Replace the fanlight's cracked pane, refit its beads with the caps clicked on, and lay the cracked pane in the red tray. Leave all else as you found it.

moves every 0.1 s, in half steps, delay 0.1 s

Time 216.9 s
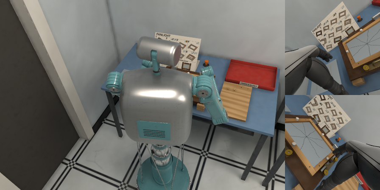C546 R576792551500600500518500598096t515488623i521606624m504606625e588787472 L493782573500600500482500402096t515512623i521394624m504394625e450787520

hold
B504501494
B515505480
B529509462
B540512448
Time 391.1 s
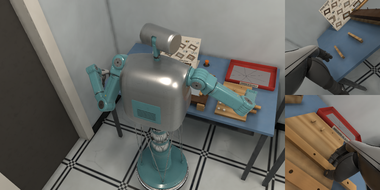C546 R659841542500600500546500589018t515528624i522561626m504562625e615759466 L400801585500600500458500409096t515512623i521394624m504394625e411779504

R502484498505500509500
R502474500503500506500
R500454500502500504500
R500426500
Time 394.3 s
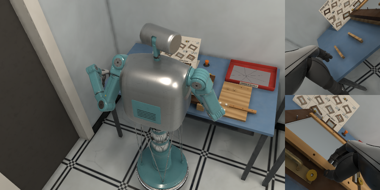C546 R554822567494600503542500591018t515528624i522561625m504562625e584788481 L400801586500600500458500409096t515512623i521394624m504394625e411779504

hold
R500500502500500498500
R500500502
R502502502498500496500
R502502502
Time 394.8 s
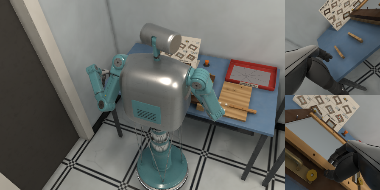C546 R554822567495600503542499591018t515528624i522561625m504562625e584788481 L400801586500600500458500409096t515512623i521394624m504394625e411779504

R500506502
R500508500
R500512500
R500512500
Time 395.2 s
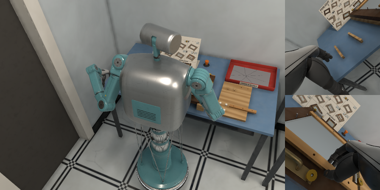C546 R554823568496600502542499591018t515528624i522561625m504562625e583788482 L400801586500600500458500409096t515512623i521394624m504394625e411779504

R500512500
R500510500
R500510500
R500510500e504498500
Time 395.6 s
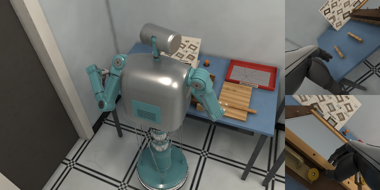C546 R555826568496600502542500591018t515528624i522561625m504562625e583788481 L400801586500600500458500409096t515512623i521394624m504394625e411779504

R500512500e504498500
R500512500e502500500
R500508498
hold
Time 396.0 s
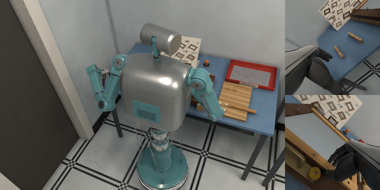C546 R554828568496600502542500591018t515528624i522561625m504562625e584788481 L400801586500600500458500409096t515512623i521394624m504394625e411779504

hold
Rt501516496i499488496m501495498
Rt500507498i499495498m500498499
Rt500499500i500501500m500501500
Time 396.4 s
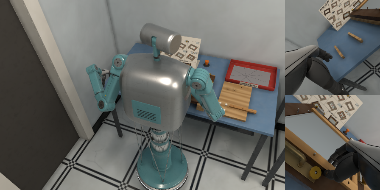C546 R554828567496600502542499591019t515527624i522561625m504561625e584788481 L400801586500600500458500409096t515512623i521394624m504394625e411779504

hold
Rt500499500i500502500m500502500
Rt500498500i500502500m500502500
Rt500496500i500505500m500505500
Rt500493500i500509500m500509500
Rt500496500i500508500
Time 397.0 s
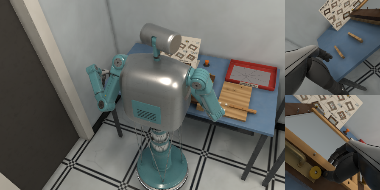C546 R554828567496600502542499591026t515524624i521565625m504565625e584788481 L400801585500600500458500409096t515512623i521394624m504394625e411779504

Rt500499500
hold
hold
hold
R500488500
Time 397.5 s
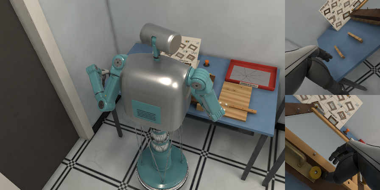C546 R554828567496600502542499591037t515521624i521573626m504573625e584788481 L400801585500600500458500409096t515512623i521394624m504394625e411779504

R500474500
R500450500
R504430498
R533436489498500498500
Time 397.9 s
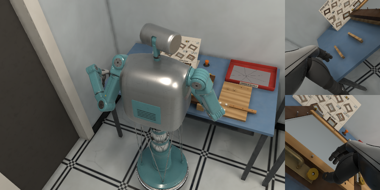C546 R554823567496600503542499591037t515521624i521573625m504573625e584788482 L400801585500600500458500409096t515512623i521394624m504394625e411779504

R571462477
R598484468e575454452
R606494465
R608498465500500498500
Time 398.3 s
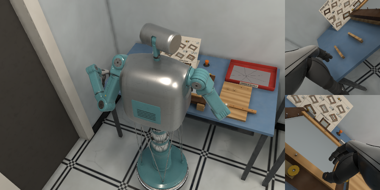C546 R567814563497600502542500591037t515521624i521573625m504573625e594783478 L400801586500600500458500409096t515512623i521394624m504394625e411779504

R608502465
R608500465
R608500465
R608500465498500498500
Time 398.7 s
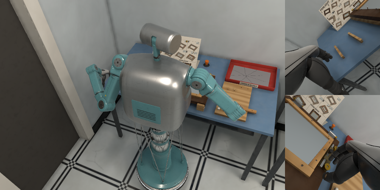C546 R589814556498600502542499591037t515521624i521573625m504573625e608768464 L400801585500600500458500409096t515512623i521394624m504394625e411779504

R608500465
R608500465e543400470
R608502463
R608502463498502498500
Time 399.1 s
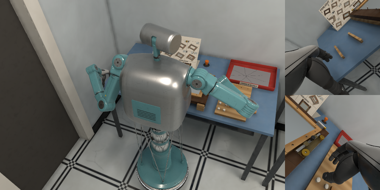C546 R612814549499600501542500591037t515521624i521573625m504573625e618749456 L400801585500600500458500409096t515512623i521394624m504394625e411779504

R608500465
R606500465
R606500465
R602510467
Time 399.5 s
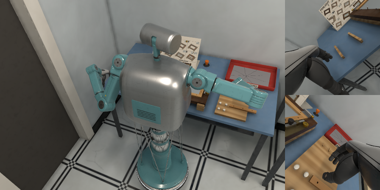C546 R635814541499600500542500591037t515521624i521573625m504573625e623730455 L400801585500600500458500409096t515512623i521394624m504394625e411779504

R596524470500500498500
R566538481
R531544491
R506534499
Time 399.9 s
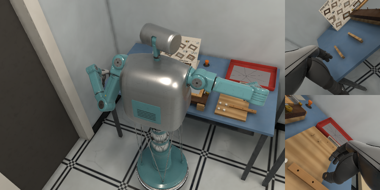C546 R653818535500600501542499591037t515521624i521573625m504573625e624730456 L400801585500600500458500409096t515512623i521394624m504394625e411779504

hold
hold
hold
hold
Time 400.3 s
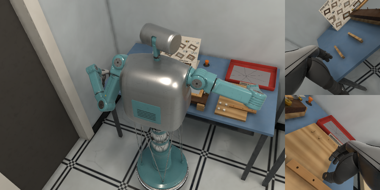C546 R654822535500600501542499591037t515521624i521573625m504573625e622736456 L400801586500600500458500409096t515512623i521394624m504394625e411779504

hold
hold
R498500500
hold
hold
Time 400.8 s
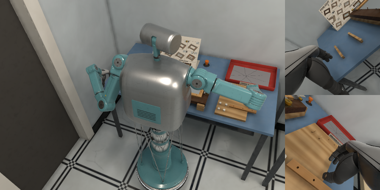C546 R654822535500600500542500591037t515521624i521573625m504573625e622736456 L400801586500600500458500409096t515512623i521394624m504394625e411779504

R497514492
R492530483
R487552472
R485564470498502500500
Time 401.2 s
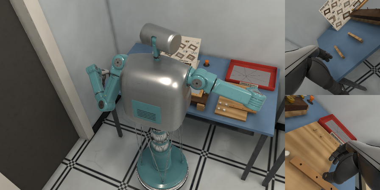C546 R653826533500600501542499591037t515521624i521573625m504573625e622737455 L400801586500600500458500409096t515512623i521394624m504394625e411779504

R490562479
R497550492
R500538500
R500528500
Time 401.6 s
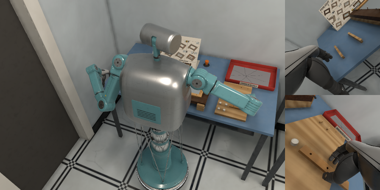C546 R651838529500600500543500590037t515521624i521573625m504573625e619745455 L400801585500600500458500409096t515512623i521394624m504394625e411779504

R500514500
hold
hold
Rt500504500i500497500m500497500
Rt500506500i500495500m500495500
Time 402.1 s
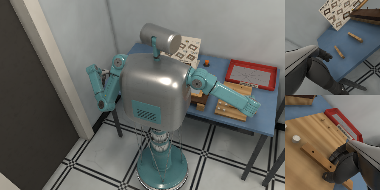C546 R651841529500600500543500590037t515521624i521573625m504573625e618748456 L400801586500600500458500409096t515512623i521394624m504394625e411779504

Rt500506500i500495500
Rt500505500i500494500m500495500
Rt500504500i500494500m500495500
Rt500504500i500494500m500495500
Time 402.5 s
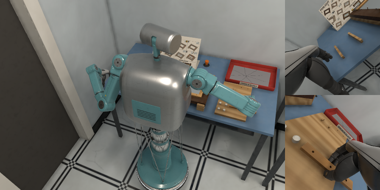C546 R651841529500600500543500590024t515528624i521566626m504567625e618748456 L400801586500600500458500409096t515512623i521394624m504394625e411779504

Rt500499500i500499500m500495500
Rt500504499i499497499m500499500
Rt501511497i499493498m500499499
Rt501518495i499490497m500497498
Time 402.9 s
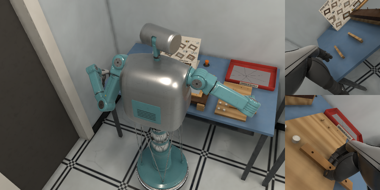C546 R651841529500600500543500590021t515527625i521563626m504564626e618748456 L400801586500600500458500409096t515512623i521394624m504394625e411779504

Rt501518495i500489497m501496498
Ri500488496m501494498
hold
Rm500494498
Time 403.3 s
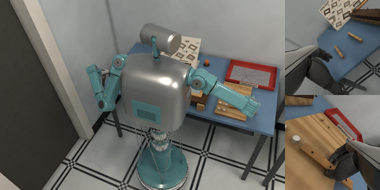C546 R651841529500600500543500590019t515530624i522563626m504564625e618748456 L400801585500600500458500409096t515512623i521394624m504394625e411779504

Rt502517495
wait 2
Re506492505
Re513482511
Re516478516
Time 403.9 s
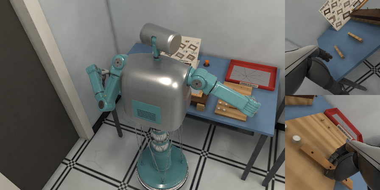C546 R651841529500600500543500590019t515529624i522563625m504564625e618748456 L400801585500600500458500409096t515512623i521394624m504394625e411779504

Re515478514
Re513480513
Re513482513
hold
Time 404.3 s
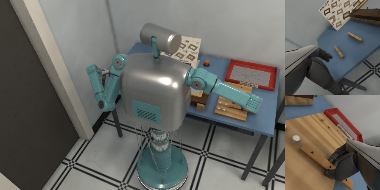C546 R651841529500600500543500590019t515529624i522563625m504564625e621744459 L400801586500600500458500409096t515512623i521394624m504394625e411779504

R500500500e509486511
Re509484513
R500496500
R500486500
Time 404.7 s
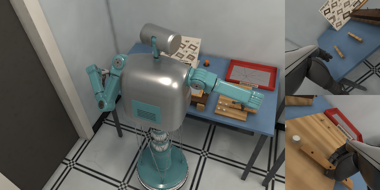C546 R651841529500600500543500590019t515529624i522563625m504564625e623741461 L400801586500600500458500409096t515512623i521394624m504394625e411779504

R500472500
R500454500
R500432500
R500410500
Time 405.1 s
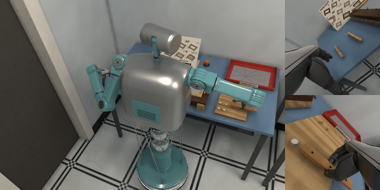C546 R651835529500600500543500590019t515529624i522563625m504564625e624736460 L400801585500600500458500409096t515512623i521394624m504394625e411779504

R492400503500498500500t503517495
R474412513500492500500
R453436527500486502500
R429466545500476502500
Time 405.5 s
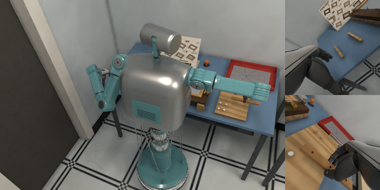C546 R649817530501600500541500591019t515529624i522563625m504564625e625721456 L400801585500600500458500409096t515512623i521394624m504394625e411779504

R414488555500470500500
R405498560502466500500
R403500560500466500500
R403498560500466502500
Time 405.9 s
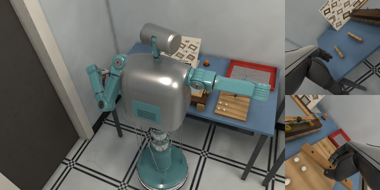C546 R633812541501600500523500597019t516529624i522563625m504564625e625723458 L400801586500600500458500409096t515512623i521394624m504394625e411779504

R403498560500468502500e502554534
R403498562502468500500e502554542
R403498562502466500500
R403500560500466502500
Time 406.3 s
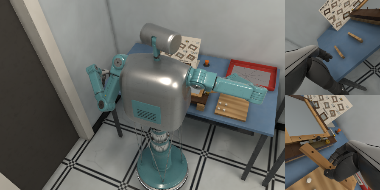C546 R613812554501600500499500600019t516529624i522563625m504564625e625734464 L400801585500600500458500409096t515512623i521394624m504394625e411779504

R403498560500468502500
R403498560500468500500
R403498560500468500500
R403498562500468500500
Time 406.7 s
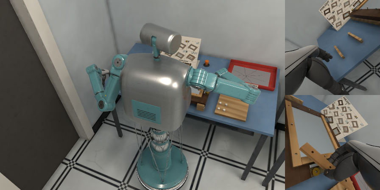C546 R592812566500600500475500597019t516529624i522563625m504564625e624747477 L400801585500600500458500409096t515512623i521394624m504394625e411779504

R403498562502468500500
R403498560502468500500
R403500560500468500500
R403498560500466500500
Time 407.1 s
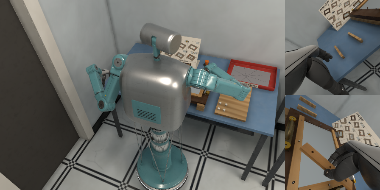C546 R572811579500600500453500589019t516529624i522563625m504564625e618757495 L400801586500600500458500409096t515512623i521394624m504394625e411779504

R403498560500466500500
R403498560500468500500
R403498560500468500500
R403498560502468500500
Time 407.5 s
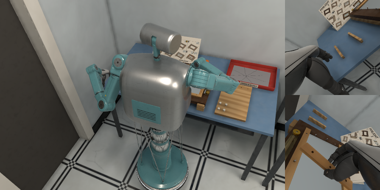C546 R552811592500600500434500575019t516529624i522563625m504564625e608762515 L400801586500600500458500409096t515512623i521394624m504394625e411779504

R405498560502468500500
R403498560500468500500e423484586
R410498557500468502500e423472582
R427500547502470502500
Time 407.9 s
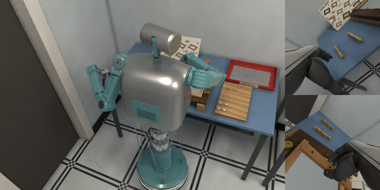C546 R532811604500600500418500557019t516529624i522563625m504564625e592761533 L400801585500600500458500409096t515512623i521394624m504394625e411779504

R446510535502476500500
R459530526502486500500
R470546519
R485552508
